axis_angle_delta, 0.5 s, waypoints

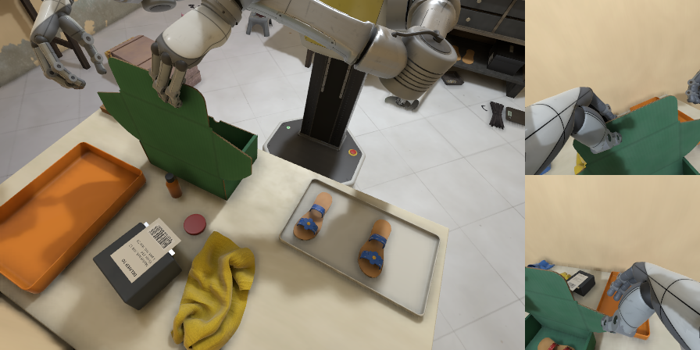R 758 -347 261, 3 57 -82, 100 -4 0, 38, tips 14 24 134, 25 78 135, 6 78 135, -11 78 131. L 756 -126 303, 23 -31 -92, -97 -1 -24, 1, tips 16 -38 134, 25 -56 135, 7 -55 136, -12 -58 131. Base. Camera 1038 203 619, -52 -26 -81, -47 88 2

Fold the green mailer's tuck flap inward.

right gripper: 3.8; thumb: 0.0 0.0 0.0; index: 0.0 0.0 0.0; middle: 0.0 0.0 0.0; ring: 0.0 0.0 0.0
left position: -0.3 0.1 -0.3; rotation: 0.04 -1.00 0.00 9.7; gripper: 0.0; thumb: 0.2 -2.0 -0.7; index: -0.3 1.1 -0.4; middle: -0.1 0.7 -0.4; ring: 0.0 0.7 -0.2
base: 0.0 0.0 0.0
